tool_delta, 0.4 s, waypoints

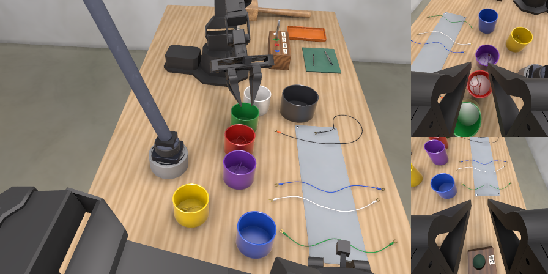R 191 513 248, 23 70 68, 97 -16 -16, 25. L 95 531 670, 11 71 -70, -99 2 -14, 25. Camera 706, 0 70 72, 100 0 0

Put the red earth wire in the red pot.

done
